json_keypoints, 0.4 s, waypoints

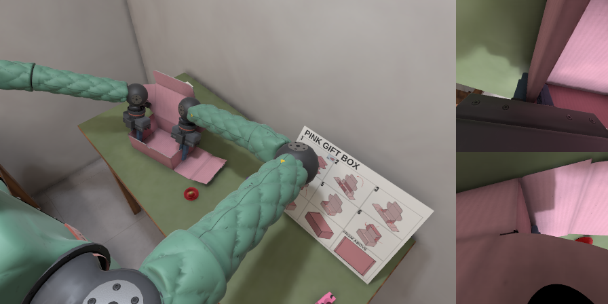R 662 152 23, -41 2 -91, -4 -100 0, 3. L 636 373 26, -31 2 -95, -6 -100 0, 18. Base. Camera 91 -420 959, 55 34 -76, 51 -86 -2
{"right": {"points": [710.6, 150.4, 132.5, 662.1, 163.5, 23.0, 661.3, 141.0, 23.0]}, "left": {"points": [674.0, 370.8, 140.4, 635.3, 354.5, 26.4, 637.6, 392.1, 26.5]}, "base": [0.0, 0.0, 0.000]}

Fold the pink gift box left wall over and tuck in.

{"right": {"points": [712.1, 149.3, 122.1, 659.3, 160.3, 14.4, 658.6, 140.3, 14.6]}, "left": {"points": [676.4, 376.2, 139.3, 634.9, 365.0, 26.5, 636.2, 391.3, 26.5]}, "base": [-0.1, 0.0, 0.000]}
